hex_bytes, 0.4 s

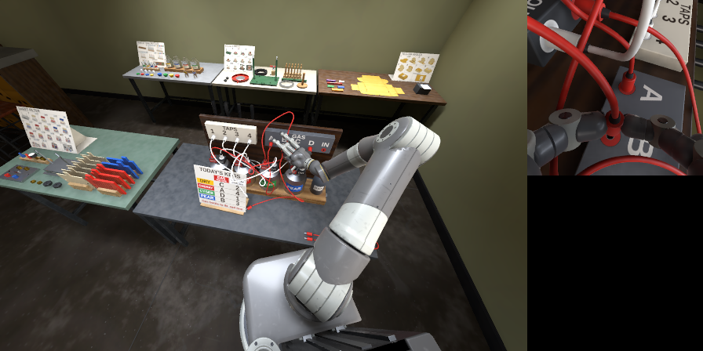R 106 673 736, -65 20 74, -29 -96 1, 10, tips 0 -19 158, 30 95 176, 0 15 160, -30 95 177. Base. Camera 1729, 0 77 64, 100 0 0

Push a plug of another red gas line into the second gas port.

7677F287F800800800FFF800800800800800800800800800800800800800800800
